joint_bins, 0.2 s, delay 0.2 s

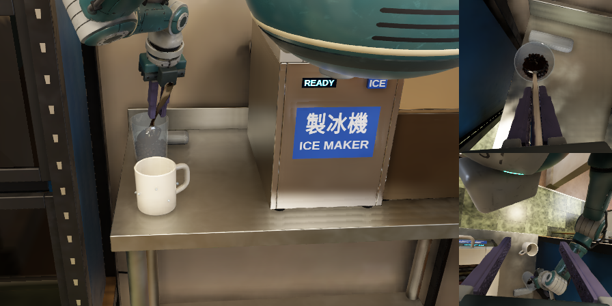R joints 88 0 -48 79 -75 110 -97, 256 68 484, -34 40 -85, 0 91 42, 80. L joints 51 33 -63 69 42 -68 -125, 466 252 143, 33 13 -93, 34 -94 -1, 11. Torso joints 709. Camera -544 209 560, 89 -10 -45, -10 -100 2

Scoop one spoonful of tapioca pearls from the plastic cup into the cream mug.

128 128 128 128 128 128 128 255 116 136 123 156 96 126 156 0 128
